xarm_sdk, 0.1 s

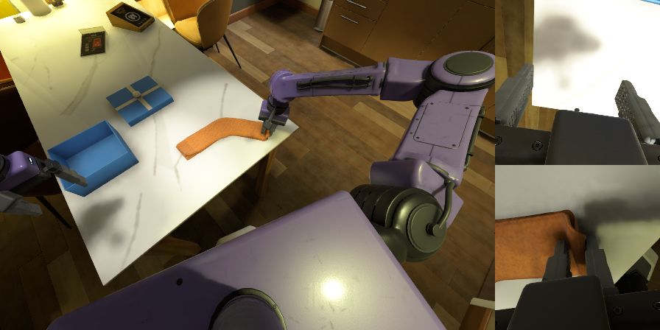R 475 -264 765, 7 11 -99, -57 -81 -13, 21. L 399 338 912, 0 0 -100, 33 -94 0, 94. Base. Head -23 63. Camera 108 -24 1314, 42 -18 -89, -39 -92 0
right.set_servo_cartesian([474.7, -263.8, 764.8, -172.6, 0.0, -34.9])
right.set_gripper_position(186)
left.set_servo_cartesian([398.9, 338.4, 912.4, 179.9, 0.1, 19.3])
left.set_gripper_position(850)
base.move(0.0, 0.0, 0.0)
head.move(-22.9, 63.0)

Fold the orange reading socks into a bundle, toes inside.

right.set_servo_cartesian([477.7, -259.6, 763.7, -172.6, 0.1, -34.9])
right.set_gripper_position(96)
left.set_servo_cartesian([399.0, 338.4, 912.5, 179.9, 0.1, 19.3])
base.move(0.1, 0.0, 0.0)
